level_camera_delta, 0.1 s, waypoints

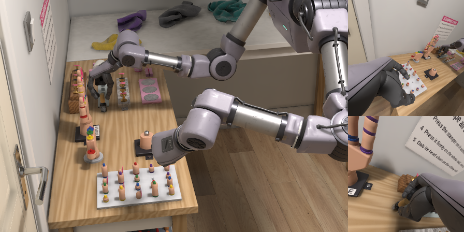R -294 884 1822, -2 100 -1, -96 -2 28, 24, tips 15 27 124, 22 66 125, 5 67 125, -11 40 66, -27 37 59. L -35 767 1259, 20 69 70, 98 -16 -13, 23, tips 15 -20 125, 23 -73 125, 5 -43 74, -11 -40 66, -27 -38 59. Base. Camera 949, -2 47 88, 100 5 0

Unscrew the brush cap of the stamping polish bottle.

R498500499501571500498t500502500i500498500m500498500r500500500l500500500 L499500500500499500501t499500499i500500500m500500500r500500500l500500500 B500500500
